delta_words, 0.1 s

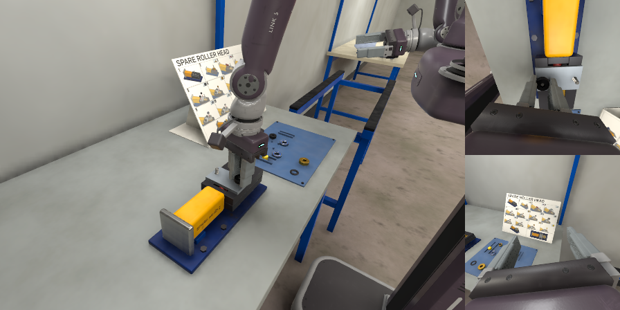R 433 130 902, -92 22 32, 26 -25 93, 94. L 38 355 457, 0 100 0, -68 0 73, 26. Base. Camera 448, 3 54 84, 100 -6 0

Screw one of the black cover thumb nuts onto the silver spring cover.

R right 0 L left 1 cw 25 tipleft 1 close 10 B500500500
